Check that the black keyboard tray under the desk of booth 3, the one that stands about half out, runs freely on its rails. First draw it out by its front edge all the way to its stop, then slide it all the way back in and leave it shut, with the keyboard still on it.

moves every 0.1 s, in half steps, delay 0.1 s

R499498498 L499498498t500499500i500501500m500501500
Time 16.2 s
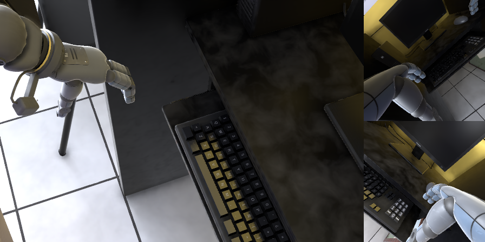C560 R544686283500600499593501537083t517489604i526592607m507592607e508665203 L472672359499600499407499464083t517511604i526408607m507408607e380654358

L498502501496494498500t500489501i500512500m500512500
L500510504490484495500
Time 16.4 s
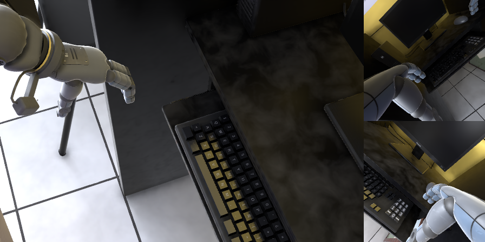C560 R544686283499600499593501537083t517489604i526592607m507592607e508665204 L472673359500600498407499463081t517507605i526411607m507411607e380654357

L502528515477464488500t500486501i500511500m500511500
L506546525460442480500t500492500i500511500m500511500
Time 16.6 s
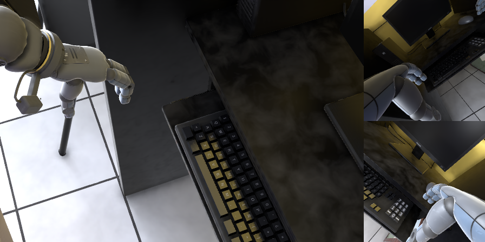C560 R544686283499600499593501537083t517489604i526592607m507592607e508665204 L472675361504599490412499452064t517499606i526420607m507420607e379657353

L505558532450430476500t500491501i500505500m500503500
L505562532449428477500t500495500i500504500m500504500
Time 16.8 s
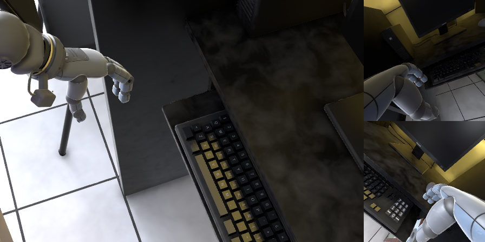C560 R544686283499600499593501537083t517489604i526592607m507592607e508665204 L473682364517595475428495431054t517494606i526425607m507425607e379664343

L506562529450426476500t500491500i500505500m500502500
L506562529450426476500t501482498i500513498m500507499
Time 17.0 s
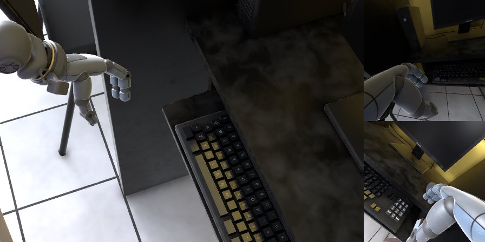C560 R544686283499600499593501537083t517489604i526592607m507592607e508665204 L475689367534587464448485416048t517490606i526426607m507426607e382670333

L505562527450426476500t500496499i500505499m500503499
L507564524450426476500t500507500i500499500m500499500e531526439
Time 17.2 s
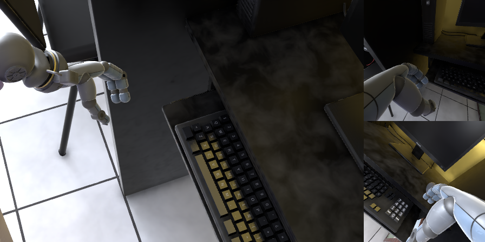C560 R544686283499600499593501537083t517489604i526592607m507592607e508665204 L476695370552576461471472408034t517481605i526432606m507432606e386675323

L509564523450428476500e511508472
L509562523450428476500e504502491
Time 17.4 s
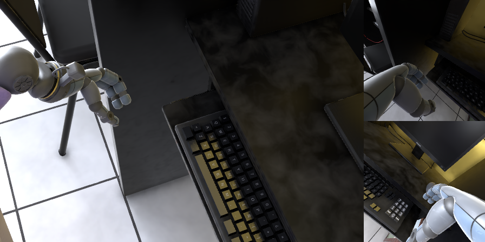C560 R544686283499600499593501537083t517489604i526592607m507592607e508665204 L478702373568563464493456410044t517489606i526429606m507429606e388676320

L509562523450426476500e509504495
L511562522450426476500t500501500e516508495
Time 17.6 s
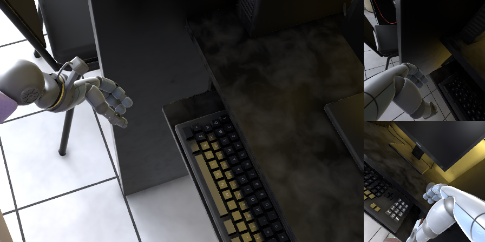C560 R544686283499600499593501537083t517489604i526592607m507592607e508665204 L479709375582551474512440421047t517491606i526429606m507429606e388676319

L514560519449426475500e524508497
L516560518449426475500e531510497
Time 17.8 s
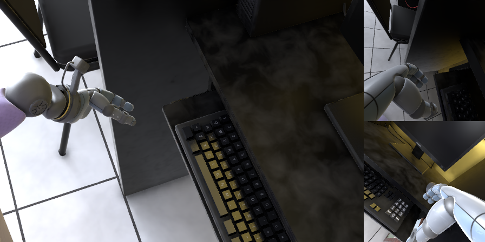C560 R544686283499600499593501537083t517489604i526592607m507592607e508665204 L481716378591539489525425439048t517492606i526429607m507429607e390677319

L518560517448424476500e539512499
L522558517449426477500e550514498
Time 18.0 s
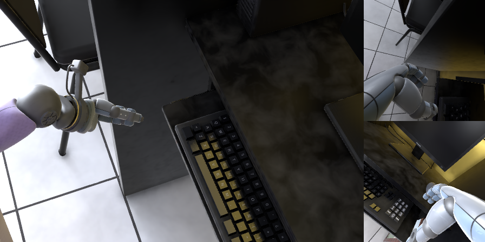C560 R544686283499600499593501537083t517489604i526592607m507592607e508665204 L483723381595531508532413463048t517492606i526429607m507429607e394678318

L523552514453432477500e565516484
L523546512457438479500e578516471
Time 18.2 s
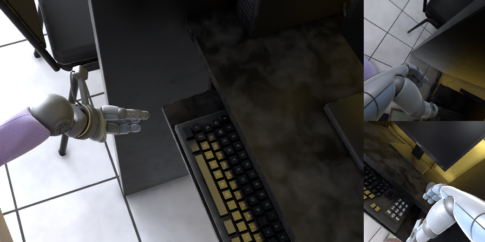C560 R544686283499600499593501537083t517489604i526592607m507592607e508665204 L486729383592526528530405488048t517492606i526429607m507429607e401680317

L519534507467452485500e570510474
L513522502479468492500e549506484
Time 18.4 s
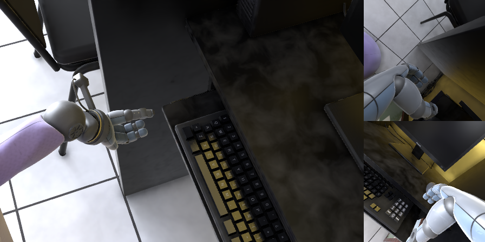C560 R544686283499600499593501537083t517489604i526592607m507592607e508665204 L489733385586525543524403508048t517492606i526429607m507429607e408681314

L506510499488484496500e526502493
hold
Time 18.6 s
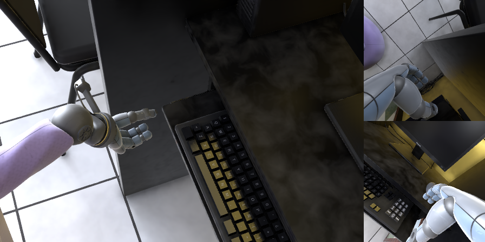C560 R544686283499600499593501537083t517489604i526592607m507592607e508665204 L489735385585526546523403513048t517492606i526429607m507429607e411681313

L500496500
hold
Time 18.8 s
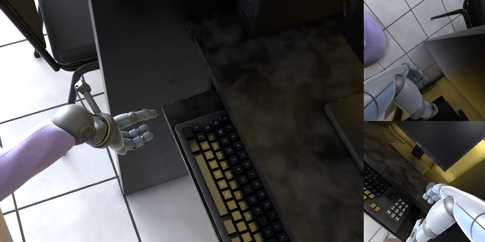C560 R544686283499600499593501537083t517489604i526592607m507592607e508665204 L489734385585526546523403513048t517492606i526429607m507429607e411681313

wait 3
L497494499
hold
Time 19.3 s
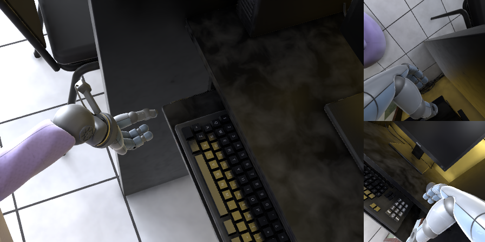C560 R544686283499600499593501537083t517489604i526592607m507592607e508665203 L489734385585526546523403513048t517492606i526429607m507429607e411681313

L497496499500498500500
hold
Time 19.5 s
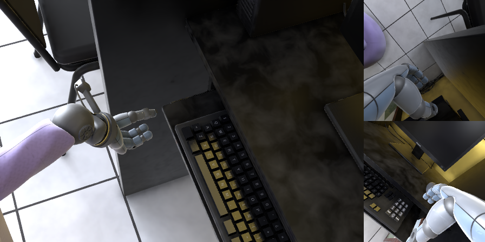C560 R544686283499600499593501537083t517489604i526592607m507592607e508665203 L489734385585526547523403513048t517492606i526429607m507429607e411681313

hold
L518496503t500495500i500505500m500505500
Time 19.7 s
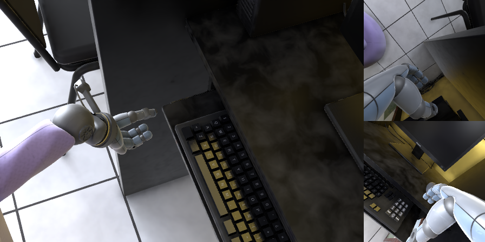C560 R544686283499600499593501537083t517489604i526592607m507592607e508665203 L489734385584526547523403513048t517492606i526429607m507429607e411681312

L537498508
L548498513t500495500i500505500m500505500
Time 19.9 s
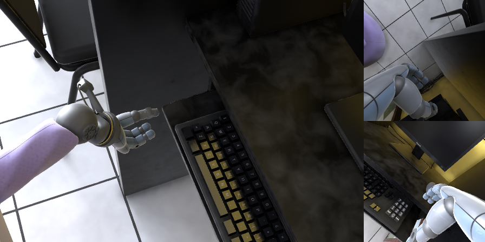C560 R544686283499600499593501537083t517489604i526592607m507592607e508665203 L494734386584526547523403513040t517488606i526433607m507433607e415681314

L549498515t500496500i500505500m500505500
L543496513t500496500i500505500m500505500
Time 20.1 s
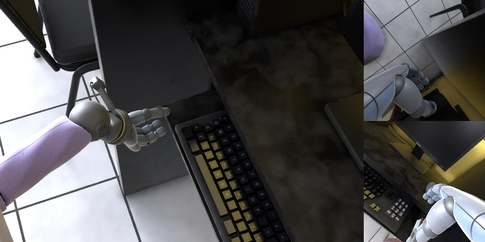C560 R544686283499600499593501537083t517489604i526592607m507592607e508665203 L498734388584526547522403513036t517486606i526435607m507435607e420681316

L532496511t500496500i500505500m500505500
L516496507t500496500i500505500m500505500
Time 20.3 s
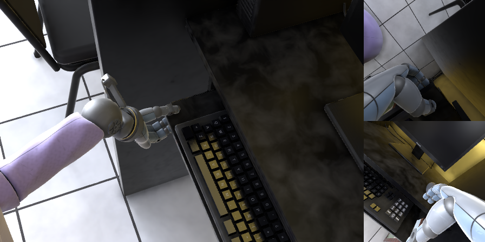C560 R544686283499600499593501537083t517489604i526592607m507592607e508665204 L502734389584526547523403513031t517484606i526438607m507438607e424680318

L503498501t500496500i500505500m500505500
Lt500496500i500505500m500505500
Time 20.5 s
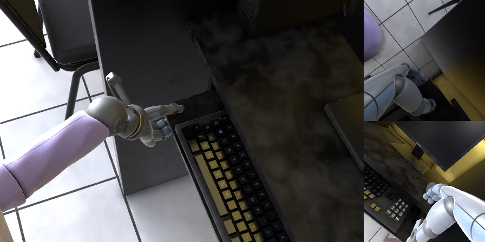C560 R544686283499600499593501537083t517489604i526592607m507592607e508665203 L503734390584526547523403513026t517482606i526441607m507441607e424680318

Lt500495500i500505500m500505500
Lt499495500i500505500m500505500
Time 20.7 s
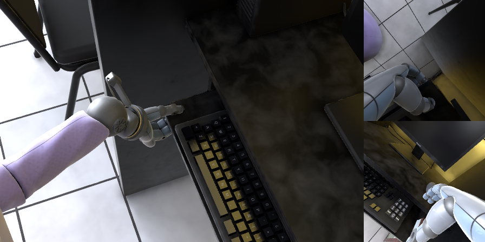C560 R544686283499600499593501537083t517489604i526592607m507592607e508665203 L503734389584526547523403513019t517479606i526445607m507445607e424680318

Lt499495500i500505500m500505500
Lt500501500i500505500m500505500
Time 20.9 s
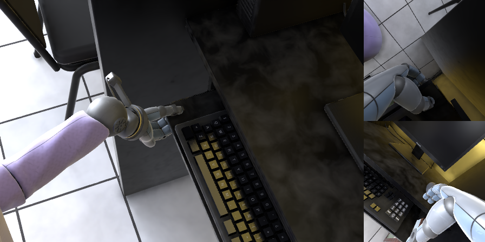C560 R544686283499600499593501537083t517489604i526592607m507592607e508665203 L503734390584526547523403513015t517478606i526447607m507447607e424680318

Li500505500m500505500
Lt500492498i500503498m500501499
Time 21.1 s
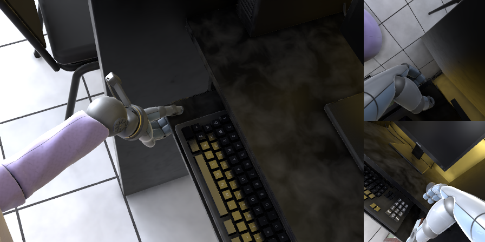C560 R544686283499600499593501537083t517489604i526592607m507592607e508665203 L503734389584526547523403513015t517480606i526450607m507450607e424680318

Lt501480495i500508496m500504498
Lt503471489i500514492m500507496
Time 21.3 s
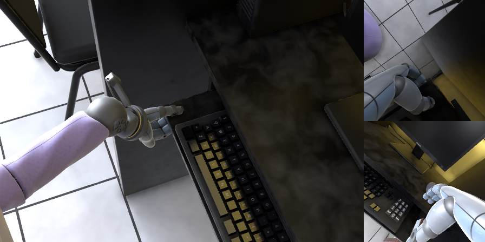C560 R544686283499600499593501537083t517489604i526592607m507592607e508665203 L503734390584526547522403513013t517477606i526449606m507449606e424680318

Lt503470488i500517490m500509495
Li500518490m500510495
hold
L496498498
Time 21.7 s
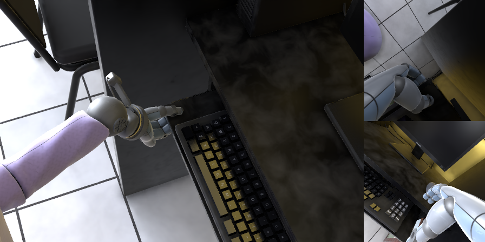C560 R544686283499600499593501537083t517489604i526592607m507592607e508665203 L503734390584526547522403513011t517475605i526449606m507449606e424680318

L490498495
L478498490
L460498484e465504489
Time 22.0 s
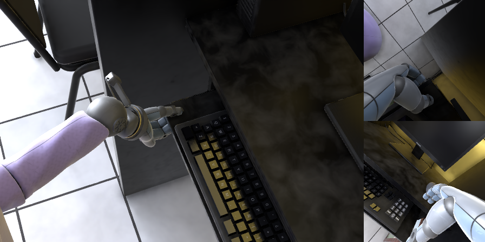C560 R544686283499600499593501537083t517489604i526592607m507592607e508665203 L502734389585525547522403513011t517475605i526449606m507449606e423681317

L447498478e451506481
L435498474e444504473
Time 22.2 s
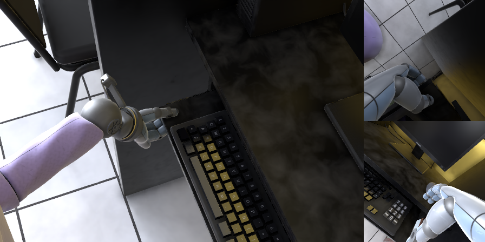C560 R544686283499600499593501537083t517489604i526592607m507592607e508665203 L497734387585526547522403513011t517475605i526449606m507449606e418681315

L430498473
L431498472
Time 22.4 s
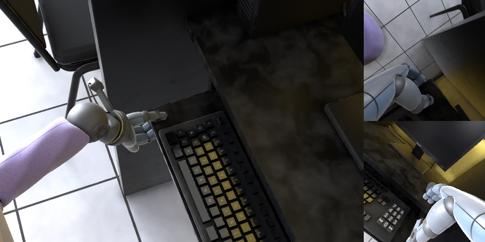C560 R544686283499600499593501537083t517489604i526592607m507592607e508665203 L491734385585526547522403513011t517475605i526449606m507449606e412681312

L438498475
L449500482
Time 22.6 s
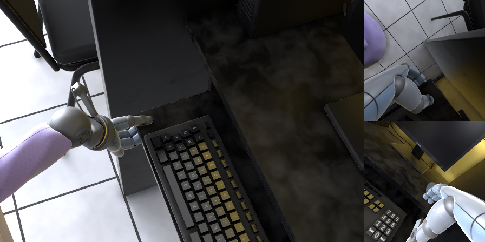C560 R544686283499600499593501537083t517489604i526592607m507592607e508665203 L483734382585526547522403513011t517475605i526449606m507449606e406681309

L460498484
L472498489
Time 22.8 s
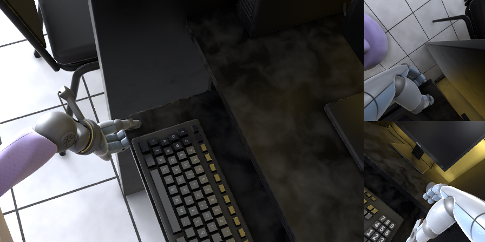C560 R544686283499600499593501537083t517489604i526592607m507592607e508665203 L480734380585526547522403513011t517475605i526449606m507449606e403680307

L479498492
L482498494
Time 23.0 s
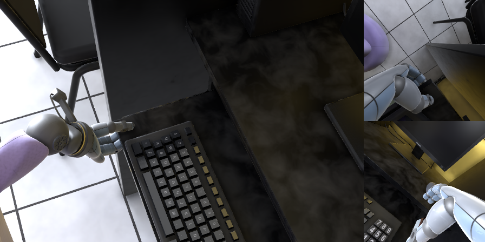C560 R544686283499600499593501537083t517489604i526592607m507592607e508665203 L478734380585526547522403513011t517475605i526449606m507449606e402680306

L485498495
L488500496
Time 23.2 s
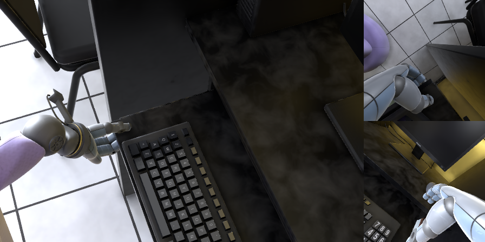C560 R544686283499600499593501537083t517489604i526592607m507592607e508665203 L477734379585525547522403513011t517475605i526449606m507449606e401680306

hold
hold
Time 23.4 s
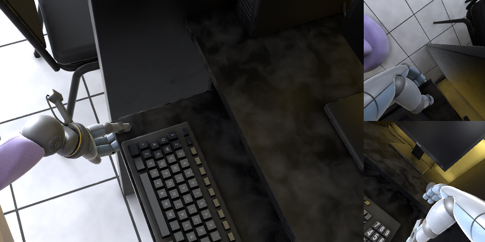C560 R544686283499600499593501537083t517489604i526592607m507592607e508665203 L477734379585525547522403513011t517475605i526449606m507449606e401680306

L500498500e501500509
L513498506
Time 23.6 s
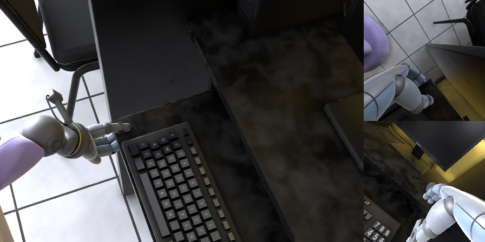C560 R544686283499600499593501537083t517489604i526592607m507592607e508665204 L477734380584526547522403513011t517475605i526449606m507449606e401680306

L537498515
L565498526
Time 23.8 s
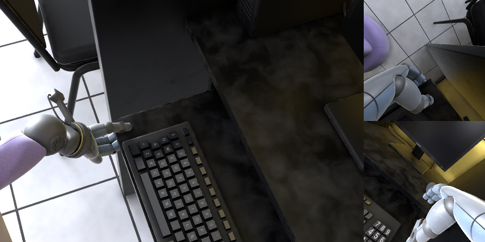C560 R544686283500600499593501537083t517489604i526592607m507592607e508665203 L482734381584526547522403513011t517475605i526449606m507449606e403680308

L585498532
L595498536
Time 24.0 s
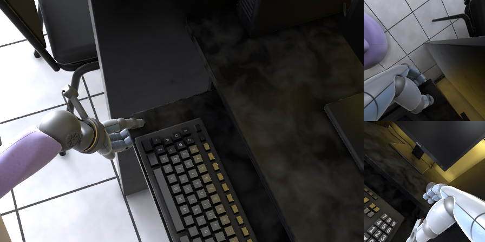C560 R544686283499600499593501537083t517489604i526592607m507592607e508665204 L488734384584526547522403513011t517475605i526449606m507449606e411681311

L597498537e589496554
L597498537
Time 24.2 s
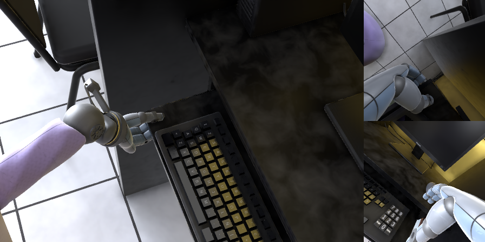C560 R544686283499600499593501537083t517489604i526592607m507592607e508665204 L501734389584525547522403513011t517475605i526449606m507449606e420681316

L595498536
L588498533
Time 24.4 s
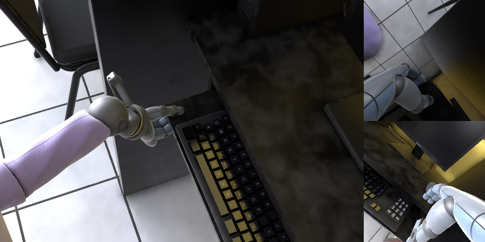C560 R544686283499600499593501537083t517489604i526592607m507592607e508665204 L511734393584525547522403512011t517475605i526449606m507449606e429679321

L575498527
L557498521
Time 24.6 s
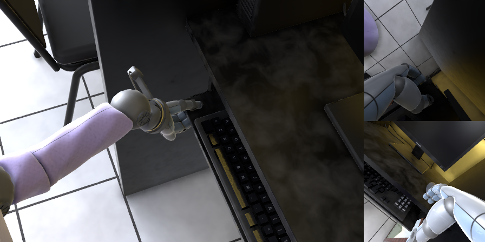C560 R544686283499600499593501537083t517489604i526592607m507592607e508665204 L516734395584525547522403512011t517475605i526449606m507449606e437676326

L542498515
L530498510
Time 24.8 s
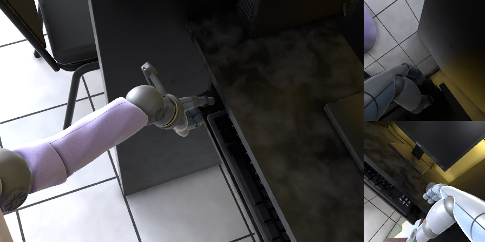C560 R544686283499600499593501537083t517489604i526592607m507592607e508665204 L522734397584525547522403512011t517475605i526449606m507449606e442674329

L522498505
L518498503
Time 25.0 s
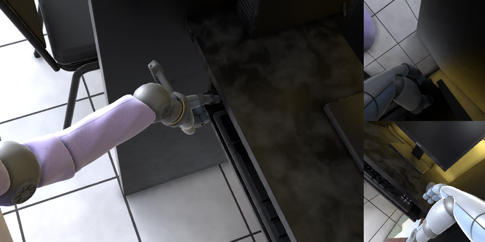C560 R544686283499600499593501537083t517489604i526592607m507592607e508665203 L523734398584525547522403512011t517475605i526449606m507449606e444673330

L514498503
L513498502
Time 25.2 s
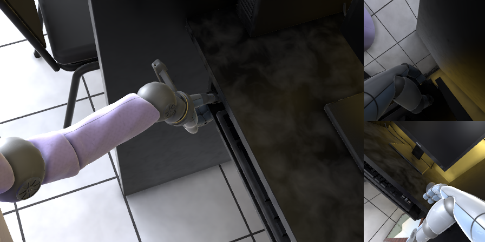C560 R544686283500600499593501537083t517489604i526592607m507592607e508665204 L524734398584526547522403512011t517475605i526449606m507449606e445672331

hold
hold
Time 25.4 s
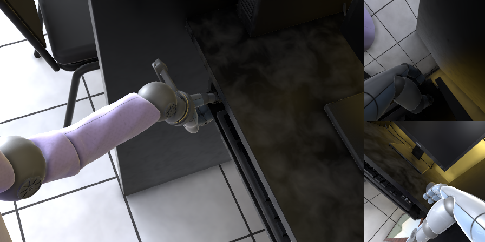C560 R544686283500600499593501537083t517489604i526592607m507592607e508665204 L524734398584526547522403512011t517475605i526449606m507449606e445672331

L510498501t502478493i500514494m500508497
L507498500t500492498i500505498m500503499
L504498500t500501500i500499500m500499500
